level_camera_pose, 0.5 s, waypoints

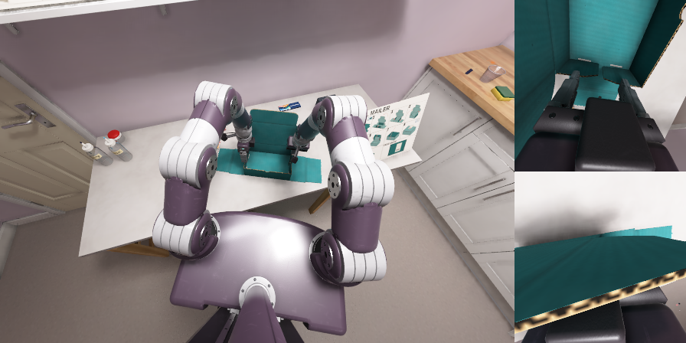R 180 755 518, -2 96 28, 99 6 -12, 0. L -57 756 503, 0 100 -1, -13 -1 -99, 74. Base. Camera 844, 0 88 47, 100 0 0
R545689379498596528599506488000 L486689376500600499487499401074 B500500500

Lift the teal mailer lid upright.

R545689380498596528599505488020 L486692376500600500487500401064
